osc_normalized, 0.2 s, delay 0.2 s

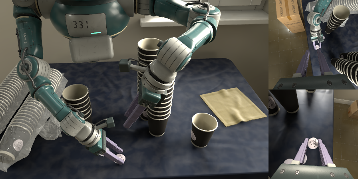R 340 86 757, -5 57 -82, 100 7 -1, 35. L 386 122 993, -8 -44 -89, -100 9 5, 28. Camera 809 120 1433, -78 3 -63, 5 100 -1

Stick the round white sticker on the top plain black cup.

[-0.001, 0.004, 0.000, 0.000, 0.000, 0.000, 0.31, 0.000, 0.000, 0.000, 0.000, 0.000, 0.000, 0.31]
